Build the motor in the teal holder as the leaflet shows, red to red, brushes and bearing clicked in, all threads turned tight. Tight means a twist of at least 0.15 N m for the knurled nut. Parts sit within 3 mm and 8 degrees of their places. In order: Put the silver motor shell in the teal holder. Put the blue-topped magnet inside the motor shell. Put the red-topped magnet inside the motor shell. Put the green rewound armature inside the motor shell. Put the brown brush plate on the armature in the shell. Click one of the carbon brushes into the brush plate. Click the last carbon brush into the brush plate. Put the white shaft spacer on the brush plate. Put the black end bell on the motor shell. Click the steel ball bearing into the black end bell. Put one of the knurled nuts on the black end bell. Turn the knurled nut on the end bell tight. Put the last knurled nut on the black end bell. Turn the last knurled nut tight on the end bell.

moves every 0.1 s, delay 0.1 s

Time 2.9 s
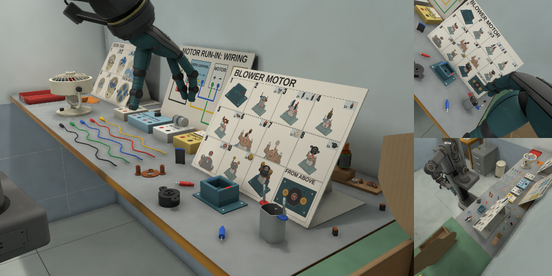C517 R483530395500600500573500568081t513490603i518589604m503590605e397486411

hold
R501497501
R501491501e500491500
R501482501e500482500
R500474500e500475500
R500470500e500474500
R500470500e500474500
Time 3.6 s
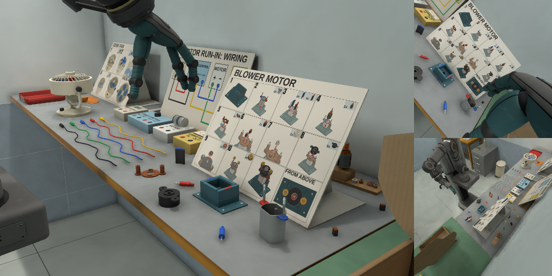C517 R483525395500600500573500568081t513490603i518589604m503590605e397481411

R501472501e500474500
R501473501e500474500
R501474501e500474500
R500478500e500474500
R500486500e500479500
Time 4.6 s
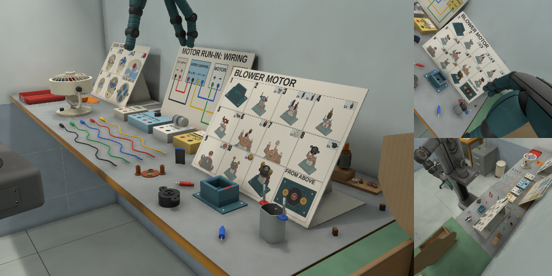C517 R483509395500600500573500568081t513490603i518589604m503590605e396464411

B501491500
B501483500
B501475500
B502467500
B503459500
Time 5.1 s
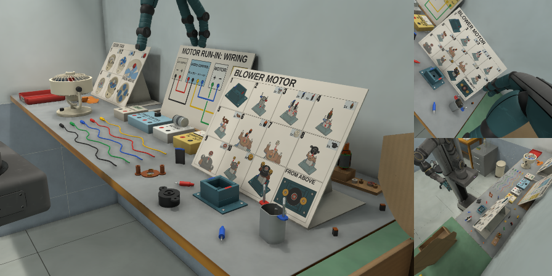C517 R489509390500600500573500568081t513490603i518589604m503590605e401464406

B503453500
B503447500
B504441501
B504436501
B504433500
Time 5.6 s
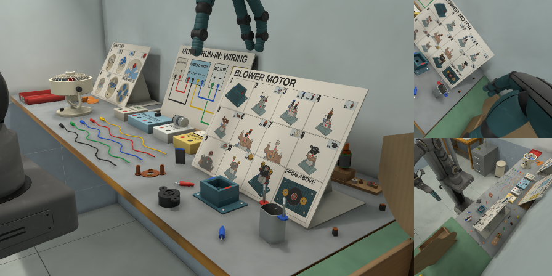C517 R509509371500600500573500568081t513490603i518589604m503590605e420464389

B504431500
B504429500
B504428500
B504428500
B505429501
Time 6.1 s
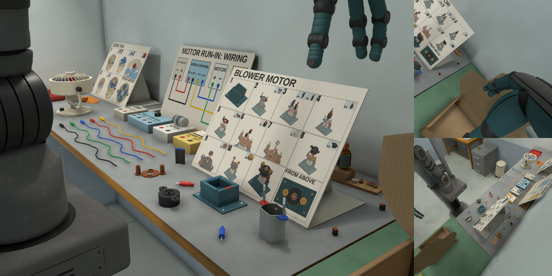C517 R537509345500600500573500568081t513490603i518589604m503590605e447464363

B505431501
B504435500
B503439500
B503444500
B503449500
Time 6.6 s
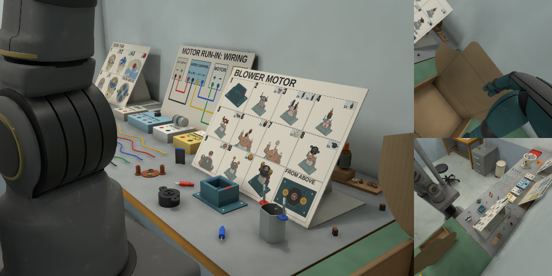C517 R562509321500600500573500568081t513490603i518589604m503590605e473464338

B503455500
B503462501
B502470501
B501478500
B501487500
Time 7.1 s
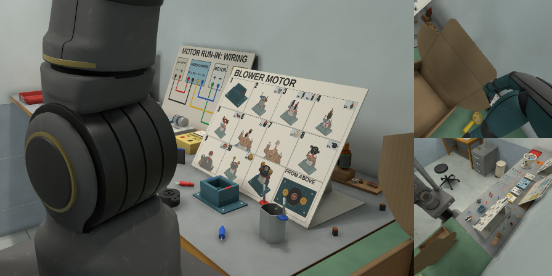C517 R578509307500600500573500569081t513490603i518589604m503590605e490464323

B500495500
hold
hold
hold
hold
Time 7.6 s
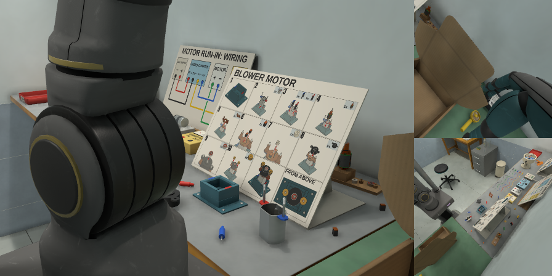C517 R579509305500600500573500568081t513490603i518589604m503590605e492464320

R495500508500493500500t500505501i500495501m500494500
R490500516500485500500t500511501i500489501m500489500
R486500522500479500500t500511501i500487501m500488500
R485500523500477500500t500505500i500497500m500501500
R485500524500477500500t500506500i500498500m500499500
R484500524500477501500t500501500m500497500
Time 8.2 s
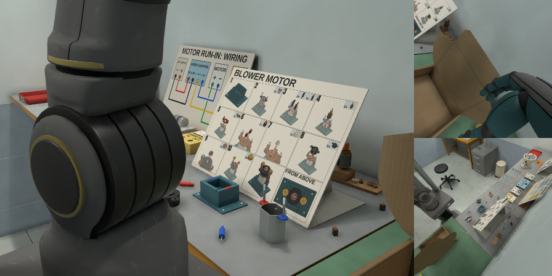C517 R575509311500600500557500582065t513501605i518577606m503579605e491464321

R484499524500477501500t500504500i500497500
R485499523500477501500i500497500m500495500
R485500524500477500500t500504500i500499500m500499500
R485500524500477500500t500510500i500495500m500497500
R485500524501477500500t500501500i500500499m500499500
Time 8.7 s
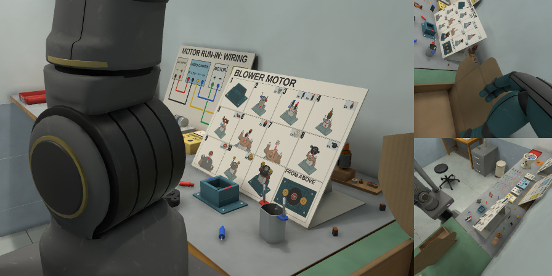C517 R568509321500600500526500597057t513505605i518575606m503576605e491464323

R485500524501477501500t500498500i500500499m500498500
R485500523500476501500t500495500i500501500
R485500524500476501500
R485500524500477500500
R485500524500477500500
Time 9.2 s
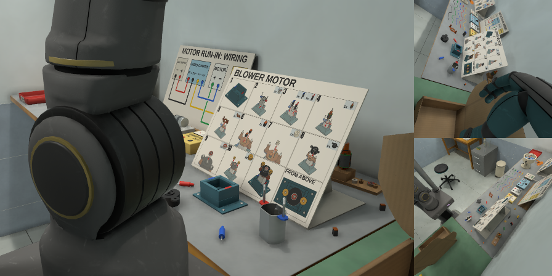C517 R561509332500600500491500600055t513506605i518574605m503574605e491464324

R485500524500477500500
R486500524500477500500
R486500524500477501500
R487499523500477501500
R488499522500477501500
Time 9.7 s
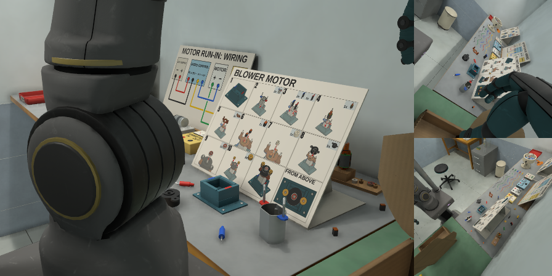C517 R554509342500600500457500590056t513505605i518573605m503574605e490464326

R488500521500477500500
R487500522500477500500
R487500523500477500500
R485500527500477500500
R484502531500477500500
